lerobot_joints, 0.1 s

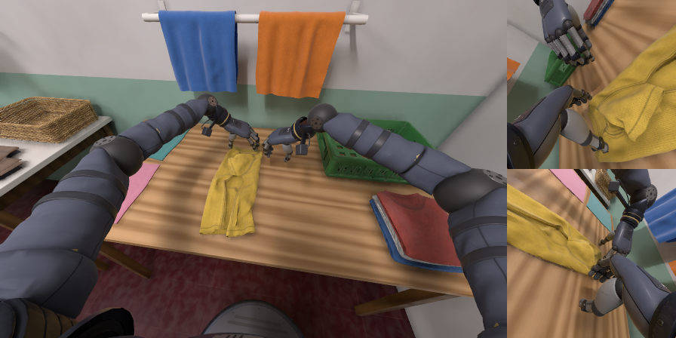R joints 82 27 -79 85 83 -56 -19, 611 -10 96, 20 -2 -98, 31 95 4, 49, tips 15 15 124, 21 78 126, 4 79 125, -12 79 122, -28 81 109. L joints 83 26 -81 50 115 -66 -77, 694 134 60, 22 -3 -98, -1 100 -3, 93, tips 15 7 125, 21 -101 126, 4 -101 126, -12 -102 121, -28 -100 104. Torso joints 567. Base. Head 8 45. Camera 131 11 501, 70 10 -71, 14 -99 0
{"right_j1.pos": 82.2, "right_j2.pos": 27.0, "right_j3.pos": -78.8, "right_j4.pos": 85.4, "right_j5.pos": 83.1, "right_j6.pos": -56.4, "right_j7.pos": -18.6, "right_grip.pos": 51, "right_thumb_x.pos": 15.3, "right_thumb_y.pos": 14.5, "right_thumb_z.pos": 124.4, "right_index_x.pos": 20.9, "right_index_y.pos": 78.5, "right_index_z.pos": 125.5, "right_middle_x.pos": 4.0, "right_middle_y.pos": 78.5, "right_middle_z.pos": 125.3, "right_ring_x.pos": -12.5, "right_ring_y.pos": 79.1, "right_ring_z.pos": 122.0, "right_little_x.pos": -27.7, "right_little_y.pos": 81.3, "right_little_z.pos": 108.9, "left_j1.pos": 82.7, "left_j2.pos": 25.9, "left_j3.pos": -80.9, "left_j4.pos": 50.3, "left_j5.pos": 114.5, "left_j6.pos": -65.6, "left_j7.pos": -77.1, "left_grip.pos": 97, "left_thumb_x.pos": 15.1, "left_thumb_y.pos": 6.9, "left_thumb_z.pos": 124.5, "left_index_x.pos": 21.3, "left_index_y.pos": -100.9, "left_index_z.pos": 125.8, "left_middle_x.pos": 3.9, "left_middle_y.pos": -101.4, "left_middle_z.pos": 125.6, "left_ring_x.pos": -12.4, "left_ring_y.pos": -102.3, "left_ring_z.pos": 121.2, "left_little_x.pos": -27.7, "left_little_y.pos": -100.5, "left_little_z.pos": 104.4, "t1.pos": 567.2, "forward.pos": 0.0, "left.pos": 0.0, "turn_left.pos": 0.0, "pan.pos": 7.9, "tilt.pos": 44.9}

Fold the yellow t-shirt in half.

{"right_j1.pos": 82.0, "right_j2.pos": 23.0, "right_j3.pos": -78.9, "right_j4.pos": 79.8, "right_j5.pos": 82.3, "right_j6.pos": -55.0, "right_j7.pos": -22.8, "right_grip.pos": 50, "right_thumb_x.pos": 15.3, "right_thumb_y.pos": 15.1, "right_thumb_z.pos": 124.4, "right_index_x.pos": 20.9, "right_index_y.pos": 77.5, "right_index_z.pos": 125.5, "right_middle_x.pos": 4.0, "right_middle_y.pos": 78.8, "right_middle_z.pos": 125.3, "right_ring_x.pos": -12.5, "right_ring_y.pos": 79.2, "right_ring_z.pos": 122.0, "right_little_x.pos": -27.6, "right_little_y.pos": 80.7, "right_little_z.pos": 108.9, "left_j1.pos": 82.7, "left_j2.pos": 27.1, "left_j3.pos": -80.5, "left_j4.pos": 51.1, "left_j5.pos": 113.9, "left_j6.pos": -64.8, "left_j7.pos": -77.5, "left_grip.pos": 90, "left_thumb_x.pos": 15.0, "left_thumb_y.pos": 3.3, "left_thumb_z.pos": 125.3, "left_index_x.pos": 21.3, "left_index_y.pos": -98.3, "left_index_z.pos": 125.7, "left_middle_x.pos": 3.9, "left_middle_y.pos": -99.4, "left_middle_z.pos": 125.5, "left_ring_x.pos": -12.4, "left_ring_y.pos": -97.0, "left_ring_z.pos": 121.2, "left_little_x.pos": -27.7, "left_little_y.pos": -97.6, "left_little_z.pos": 105.8, "t1.pos": 567.2, "forward.pos": 0.1, "left.pos": 0.0, "turn_left.pos": 0.0, "pan.pos": 7.9, "tilt.pos": 44.9}
